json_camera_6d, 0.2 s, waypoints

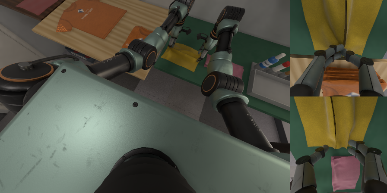R 360 -266 635, 0 30 95, 43 -86 27, 50, tips 0 -34 145, 12 33 147, -12 33 146. L 178 -351 658, 1 30 95, -43 86 -27, 0, tips 0 13 143, 12 5 144, -12 1 144. Base. Camera 563, 0 -31 -95
{"right": {"position": [0.360, -0.266, 0.635], "rotation": [-0.903, -0.409, 0.133, 0.431, -0.861, 0.272], "gripper": 0.050, "thumb": [0.000, -0.034, 0.145], "index": [0.012, 0.033, 0.147], "middle": [-0.012, 0.033, 0.146]}, "left": {"position": [0.178, -0.351, 0.658], "rotation": [0.901, 0.411, -0.138, -0.434, 0.860, -0.267], "gripper": 0.000, "thumb": [0.000, 0.013, 0.143], "index": [0.012, 0.005, 0.144], "middle": [-0.012, 0.001, 0.144]}, "base": [0.000, 0.000, 0.000]}

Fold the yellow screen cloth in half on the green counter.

{"right": {"position": [0.360, -0.263, 0.642], "rotation": [-0.902, -0.410, 0.134, 0.431, -0.861, 0.272], "gripper": 0.050, "thumb": [0.000, -0.034, 0.145], "index": [0.012, 0.033, 0.147], "middle": [-0.012, 0.033, 0.147]}, "left": {"position": [0.178, -0.348, 0.664], "rotation": [0.901, 0.411, -0.138, -0.434, 0.860, -0.268], "gripper": 0.000, "thumb": [0.000, -0.003, 0.135], "index": [0.012, 0.018, 0.136], "middle": [-0.012, 0.012, 0.137]}, "base": [0.000, 0.000, 0.000]}
